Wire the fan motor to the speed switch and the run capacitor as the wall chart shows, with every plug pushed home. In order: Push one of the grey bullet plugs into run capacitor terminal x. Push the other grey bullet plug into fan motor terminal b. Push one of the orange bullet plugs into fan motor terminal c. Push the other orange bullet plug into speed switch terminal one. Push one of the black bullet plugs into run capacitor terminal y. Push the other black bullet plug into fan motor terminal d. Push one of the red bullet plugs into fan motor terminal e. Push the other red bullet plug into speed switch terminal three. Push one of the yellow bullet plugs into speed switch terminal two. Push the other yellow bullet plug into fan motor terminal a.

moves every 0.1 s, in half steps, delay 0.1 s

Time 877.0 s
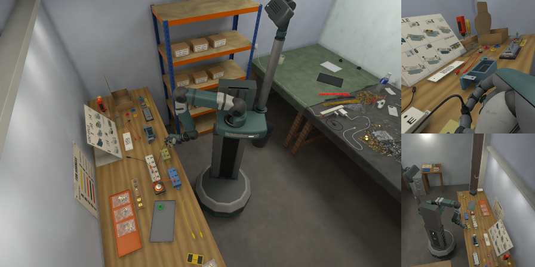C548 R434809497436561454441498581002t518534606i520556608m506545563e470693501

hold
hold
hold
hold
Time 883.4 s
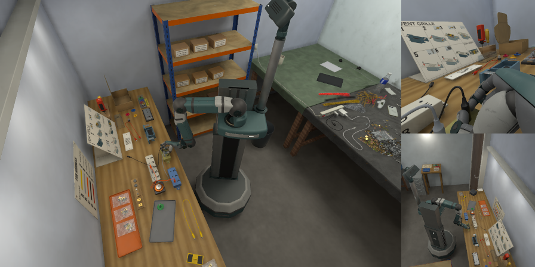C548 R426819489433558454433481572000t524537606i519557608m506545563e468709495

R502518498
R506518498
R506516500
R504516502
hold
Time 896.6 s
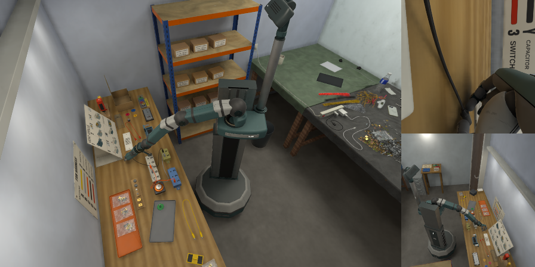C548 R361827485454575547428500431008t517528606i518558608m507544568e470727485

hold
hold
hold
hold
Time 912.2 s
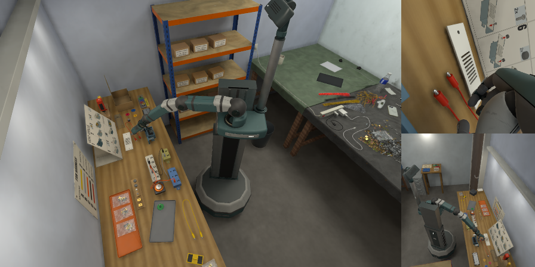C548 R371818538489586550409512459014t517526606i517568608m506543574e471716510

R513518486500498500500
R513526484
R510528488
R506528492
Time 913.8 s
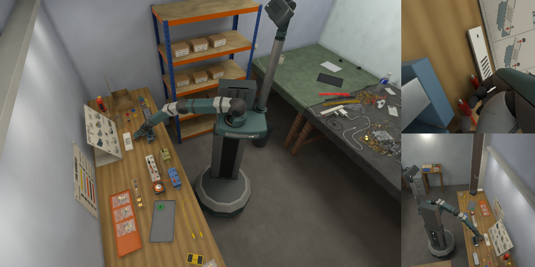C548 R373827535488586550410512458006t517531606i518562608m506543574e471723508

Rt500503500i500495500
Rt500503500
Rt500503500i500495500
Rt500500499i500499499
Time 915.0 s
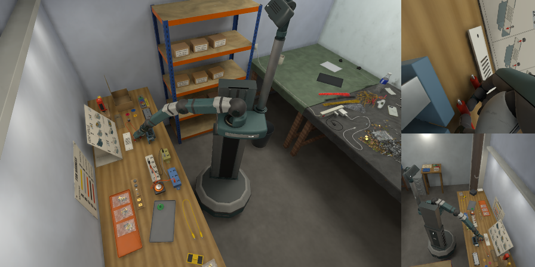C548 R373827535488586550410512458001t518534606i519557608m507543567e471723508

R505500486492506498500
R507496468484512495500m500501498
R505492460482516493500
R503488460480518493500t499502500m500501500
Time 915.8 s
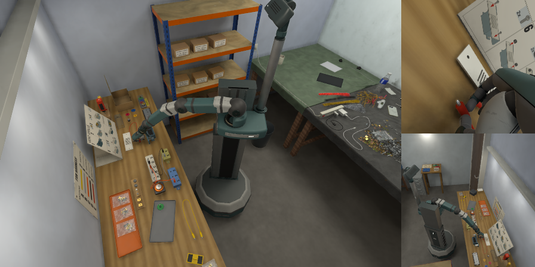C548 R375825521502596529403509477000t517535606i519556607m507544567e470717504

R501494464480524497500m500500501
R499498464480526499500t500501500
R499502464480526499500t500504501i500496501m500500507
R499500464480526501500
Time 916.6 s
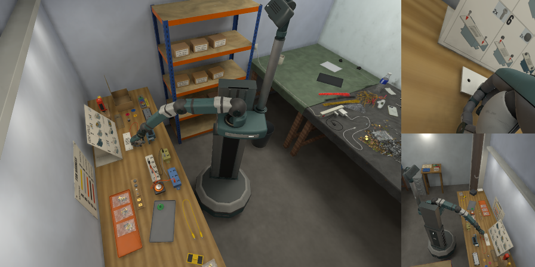C548 R375825505506600498401507512000t517540607i519552609m507543574e469715499

Rm500500497
R500500500500500500500m500500497
R500498502m500500498
R500492512504498500500t500497500i500503500m499500500
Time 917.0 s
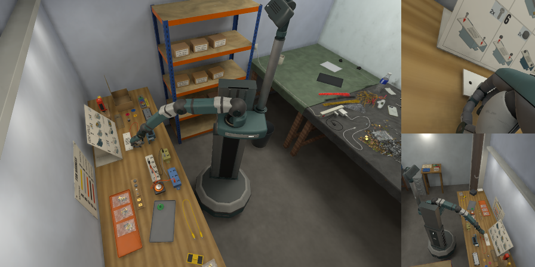C548 R375824505506600497401507514000t518540606i520551608m507544571e469715499

R499486524506494500500t499491500i498511500m500500502
R499480536510492502500t499488500i498515500m500500504
R500478544512490502500t500489501i498512500m500500502
R500478548512488500500m500500502
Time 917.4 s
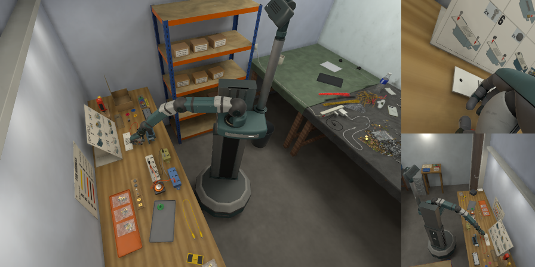C548 R374821512505600504400504508011t517529607i518565608m506543574e469711501

R500484552514488501500t500498500
R500492552514488501500
R500498550512490500500
R500500544510492500500
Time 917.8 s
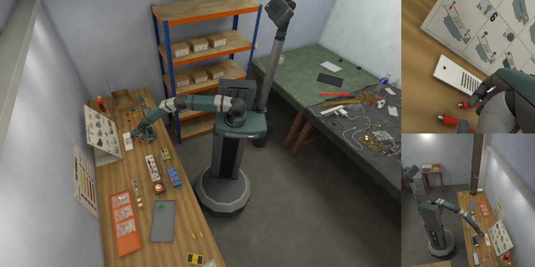C548 R374818523504599514400504500014t517527607i517567608m507543575e470711506

R501502534508494500500
hold
R500500506
hold
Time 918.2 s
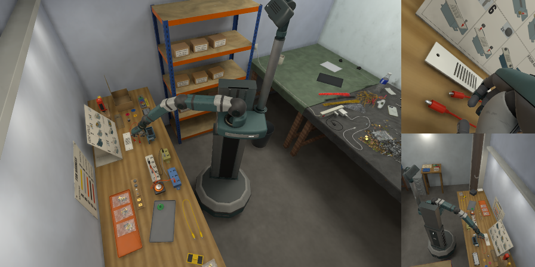C548 R374819528503598517400504498014t517527607i517567608m507543575e470712508

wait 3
R502500498
hold
R500500498
hold
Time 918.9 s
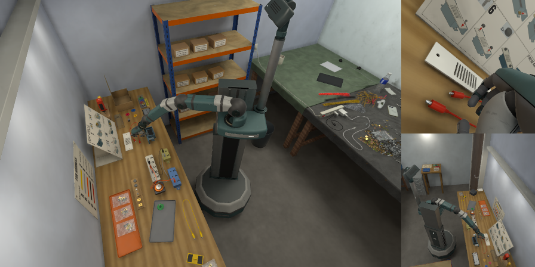C548 R374819527503598517400504498014t517527607i517567608m507543575e470712508

hold
R500500498502498500500
R502506490506490502500
R505512480512482506500
R507518474516476507500
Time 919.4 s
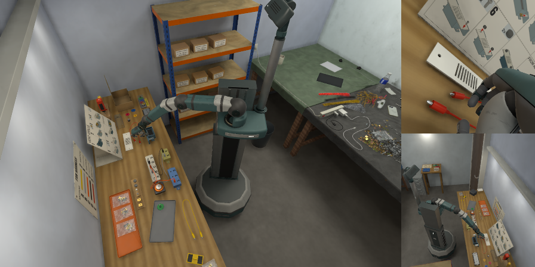C548 R374820526501598520400503493014t517527607i517567608m507543575e470711506

R507524476518476507500
R505528482512484504500
R502530490506492502500
R500526496
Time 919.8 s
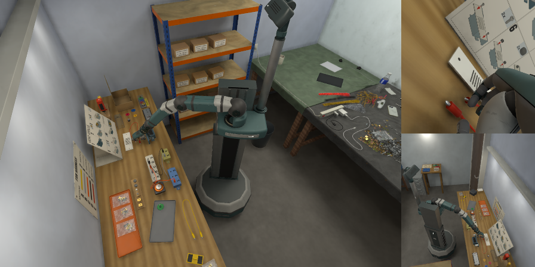C548 R375825522494595530402500479014t517527607i517567608m507543575e470714504

R500522500
R500512500
hold
Ri500501500
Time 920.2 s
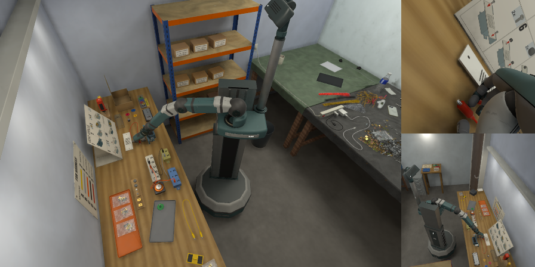C548 R375828522493595530402500479013t517527607i517567607m507543575e470717504

hold
Rt500505500i500496501
hold
Ri501495501
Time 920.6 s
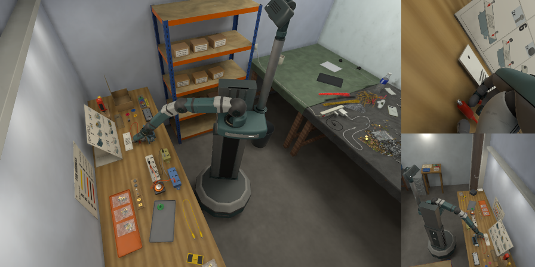C548 R375828522493595530402500479011t517529607i517566608m507543575e470717504

Ri501495500
Rt501501500i501495500
Rt500502500i500495500
Rt500503500i500495501
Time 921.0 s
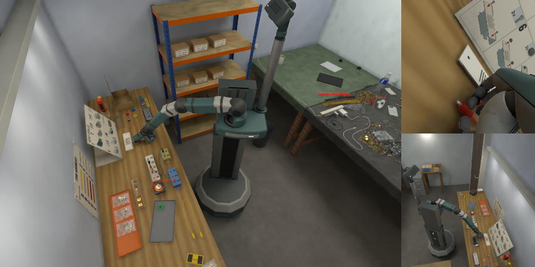C548 R375828522493595530402500479004t518532607i518560607m507543575e470717504

Rt500503500i500495501
Rt500499499i500500499
Rt501502498i501498498m500500497
hold
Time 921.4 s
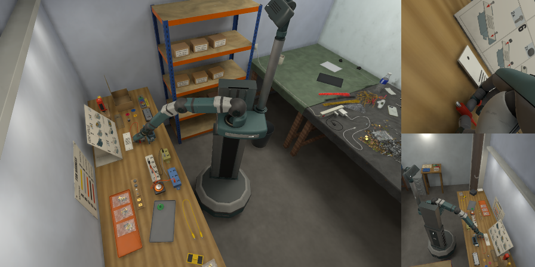C548 R375828522493595530402500479003t517533607i518558608m507543574e470717504

Ri500497499m500500497
Rt500503499m500500497
Rm500500497
Ri501496499m500500497
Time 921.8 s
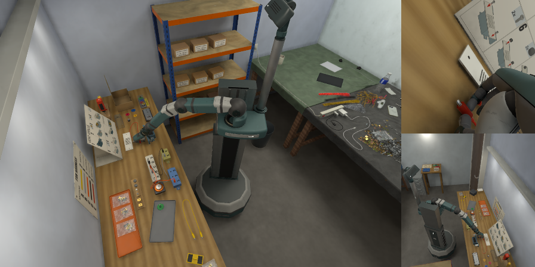C548 R375828522493595530402500479002t518534606i518557607m507544570e470717504

R502502498498502500500t500503499m500500497
R505500486490508498500t500504498i501495498m500500497
R509498472482516495500m500500497
R507498464478520497500m500500497
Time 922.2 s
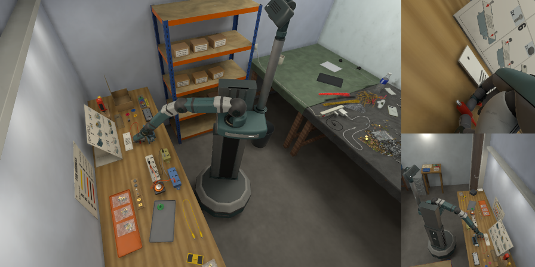C548 R376828519496597524401500485001t518534606i519557608m507544566e469716503

R507498462478522497500t500502500i501497499m500501498
R505496462478524499500i500497499m500501500
R503496464478524499500m500500502
R503498464478524501500
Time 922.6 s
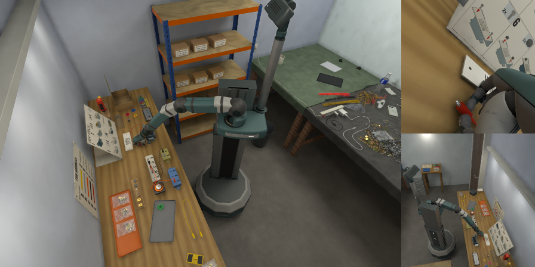C548 R377828511500599511400500500002t518534606i519557608m507544564e469713501

R501500464478524501500m500500502
R499500464478524503500
R499500464478524503500
R497500466478524505500
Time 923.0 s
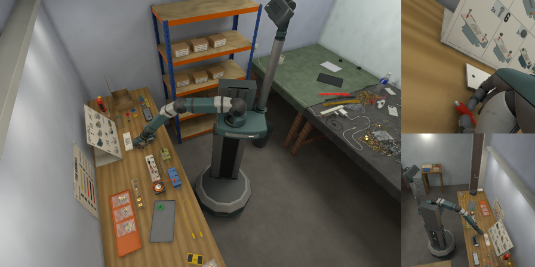C548 R377828503499600495402500518002t518534607i518557608m507544567e469712498

R495500466478524505500
R495502466480522505500
R495502466480522507500
R493500468480520509500
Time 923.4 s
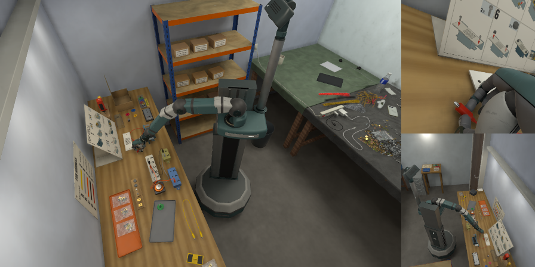C548 R376828496493598480406500534002t518534607i518557608m507544567e468713495

R491500468480520509500
R489502468480518509500
R489502468482518509500
R489502470482516511500
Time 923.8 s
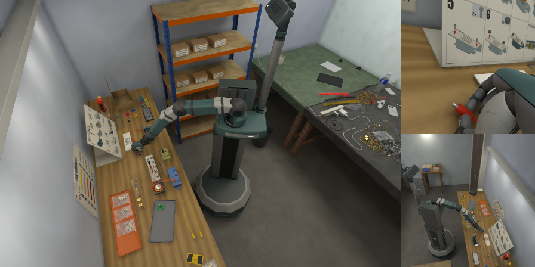C548 R374828488482593467412500548002t518534607i518557608m507544567e468714492

R487504470482516511500
R483504469481514513500
R483502471481512513500
R483504471481512513500
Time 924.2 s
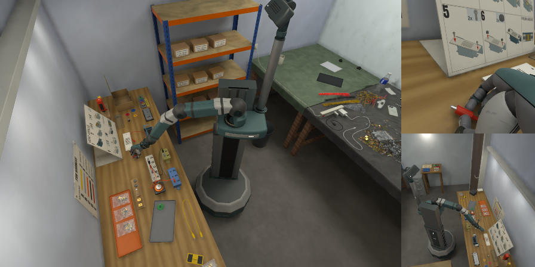C548 R370828482471586458418500557002t518534607i518557608m507544567e469718489

R483502471484510511500t500502499
R489504482490506508500
hold
hold
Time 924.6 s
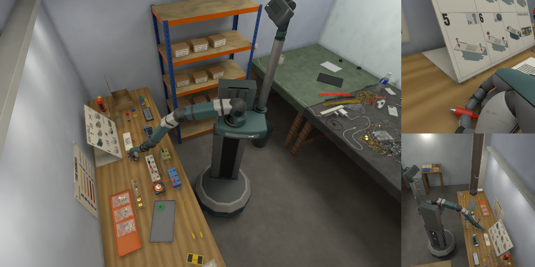C548 R367828477462579452421500562002t518534606i518557608m507544567e469722488

Ri501497498
hold
hold
R500500500t500501500i500499500
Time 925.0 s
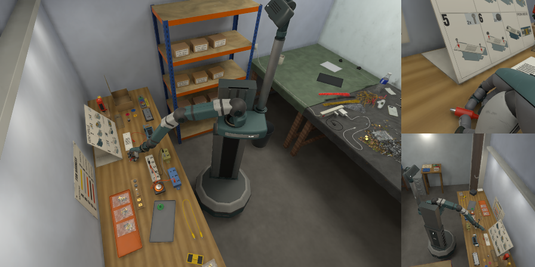C548 R367828477462579452421500562002t518534606i519556607m507544567e469722488

Rt499500500i499500500
Rt500498500i499502500
Rt500495500i500504500
Rt500495501i500504500
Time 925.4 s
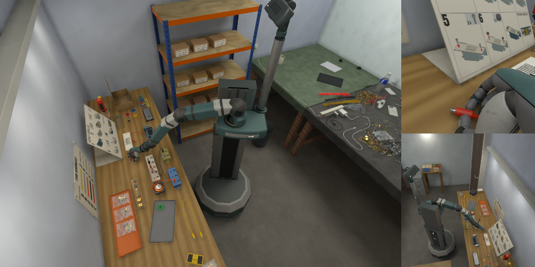C548 R367828477462579452421500562004t518532607i518558608m507544567e469722488

Rt500496501
Rt500498500
hold
hold
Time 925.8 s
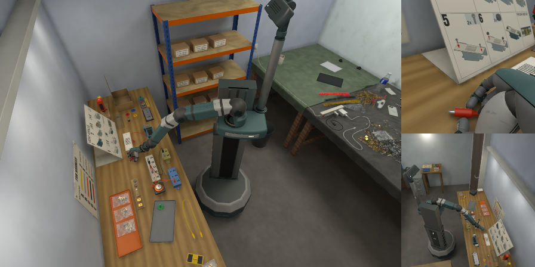C548 R367828477462579452421500562010t518528607i518562608m507544567e469722488

hold
R500500498504496496500t499499500
R498500494508492494500
R498502494506494496500
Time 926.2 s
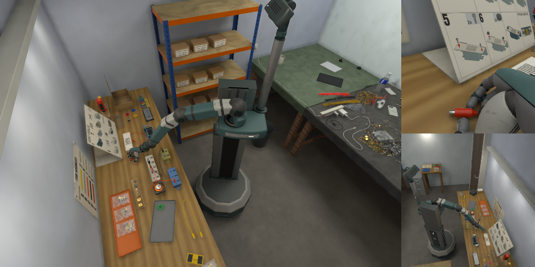C548 R367828477464580453420500560010t518528606i518562608m507544567e469722487

hold
R500504500
hold
hold
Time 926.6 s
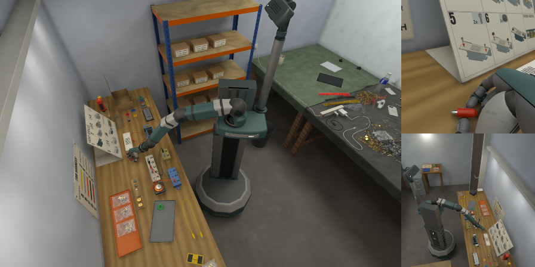C548 R367828476466582453419500559010t517528606i518562608m507544567e469722487

hold
Rt500504500i500495500m499499508
hold
Rt500504500i500495500
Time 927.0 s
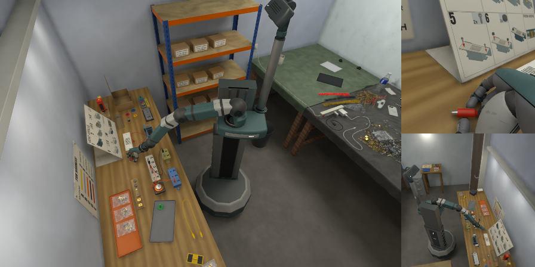C548 R367828476466582453419500559007t518529606i518559608m506543571e469723487

Ri500499500
Ri500498499m500501500
Rt500502499i500497498m500500497
hold
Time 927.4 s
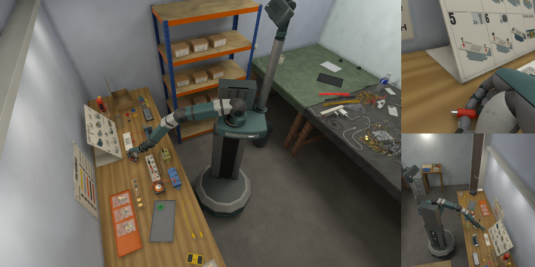C548 R367828476466582453419500559004t518532606i518558608m506543574e469723487

Rt500503499i501496499m500500497
Rm500500497
Rm500500497
hold
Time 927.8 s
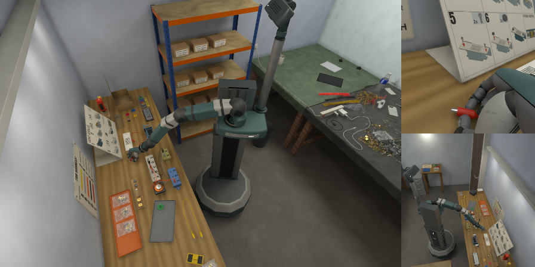C548 R367828476466582453419500559002t519533606i519557607m506543569e469723487

R500500500t499503498i500495498m500500497
R500494500t499504498
R500486500t499503498m500500497
R500478500t500501499i501497499
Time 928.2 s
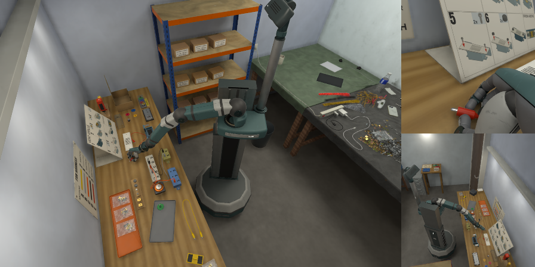C548 R367828476466582453419500559001t518534606i519557608m506543566e469721487

R500474498i500498499m500501499
R500470498t499501499m500501501
R500472500
R500482500m500500502
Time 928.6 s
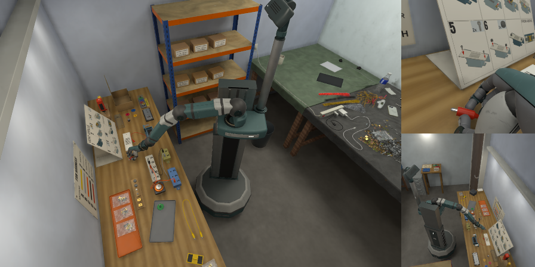C548 R367822476466582453419500559002t518533606i518557608m506544565e468715487

hold
hold
R500486500504498500500
R502470500506494500500t500503498i501495498
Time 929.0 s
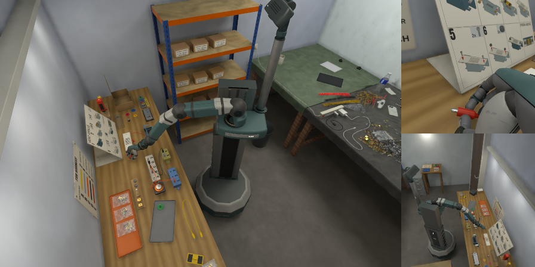C548 R367821476466582453419500559002t518533606i518557608m506544567e468713487

R504462498512490502500t500505497i501493497m500500499
R508464496518484507500m500501498
R510468496522480509500t500507497i501492497
R510470496526478509500m500501498
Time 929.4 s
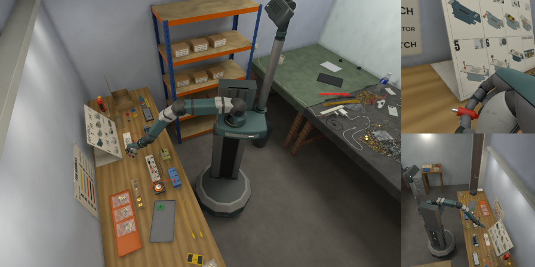C548 R368813476467585459414491551002t518534606i519556608m506544565e468704487

R512472496528478509500m500500498
R512472496528478509500
R512472494528478509500
R512472494530478509500
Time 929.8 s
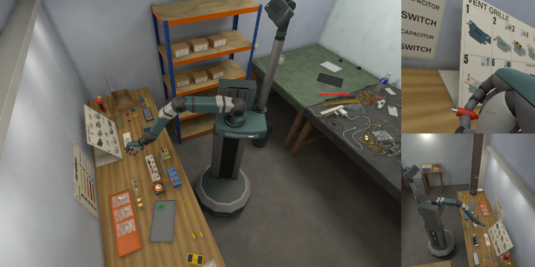C548 R371806476466590473408475530002t518533607i519556608m506545563e469697486

R512474494530478507500
R512474494530478509500
R512474496530480509500
R514474497528480509500
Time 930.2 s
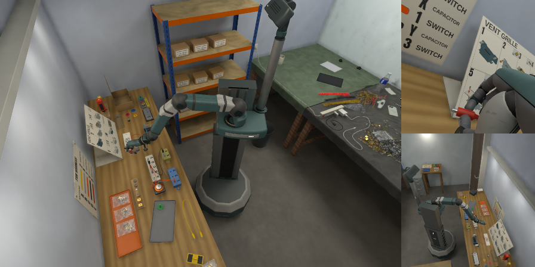C548 R373802476464592487407465511002t518533607i519556608m506545563e470691485

R512474496530480509500
R514478495530480509500
R516480495530482511500
R520486495530482511500
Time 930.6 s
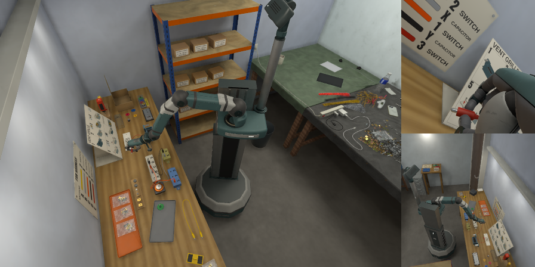C548 R376796476458591501410459490002t518533607i519556608m506545563e471686484

R524490497532482509500
R528496497532482509500
R528500495530482511500
R528502495530484511500
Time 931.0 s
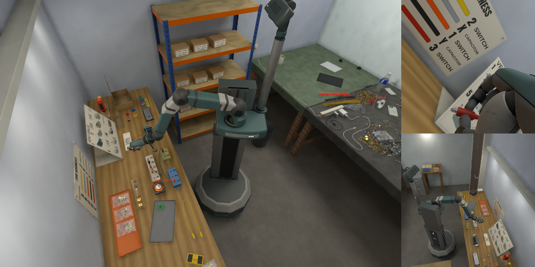C548 R382794475449584517417457466002t518533607i519556608m506545563e472683483

R530502497532484511500
R530502497532484511500
R530502497532484511500
R530504497532484511500
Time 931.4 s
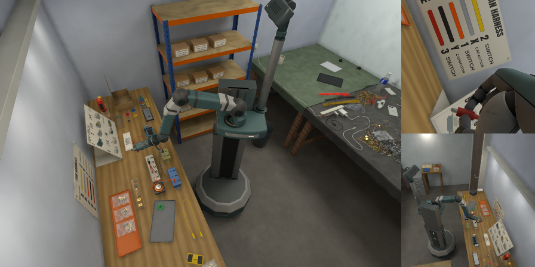C548 R387794475441576528424460449002t518533607i519556608m506545563e472683481

R532504497532486511500
R532504499532486511500
R530504499532486511500
R528508499532488511500
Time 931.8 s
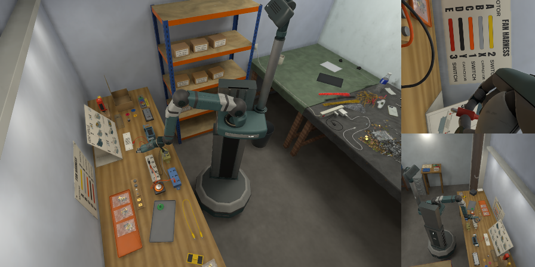C548 R393795475432562538434468432002t518533607i519556608m506545563e472684480

R526514499528490511500
R522524499524492509500
R514538501516494507500
R506548500508498502500
